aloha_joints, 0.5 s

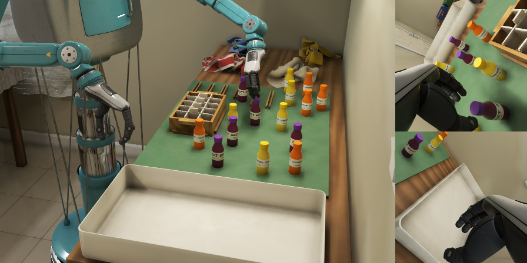R joints 14 47 -29 105 26 -58 11, 463 -327 1001, 9 -24 -97, 94 35 0, 42, tips 15 18 124, 21 75 126, 4 75 126. L joints 38 40 -50 64 87 -45 -77, 520 285 939, 24 9 -97, -35 94 0, 41, tips 15 -18 124, 21 -75 125, 4 -75 125. Torso joints 508. Base. Camera 1270 -1045 1560, -53 71 -46, 80 60 0
[0.668, 0.694, -0.873, 1.117, 1.519, -0.791, -1.337, 0.43, 0.015, -0.018, 0.124, 0.021, -0.075, 0.125, 0.004, -0.075, 0.125, 0.250, 0.821, -0.501, 1.830, 0.452, -1.010, 0.190, 0.44, 0.015, 0.018, 0.124, 0.021, 0.075, 0.126, 0.004, 0.075, 0.126, 0.508, 0.000, 0.000, 0.000]

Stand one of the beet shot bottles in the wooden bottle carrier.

[0.649, 0.630, -0.856, 0.999, 1.545, -0.760, -1.450, 0.27, 0.015, -0.026, 0.124, 0.021, -0.065, 0.126, 0.004, -0.066, 0.125, 0.250, 0.821, -0.501, 1.830, 0.451, -1.010, 0.191, 0.44, 0.015, 0.018, 0.124, 0.021, 0.075, 0.126, 0.004, 0.076, 0.126, 0.508, 0.000, 0.000, 0.000]
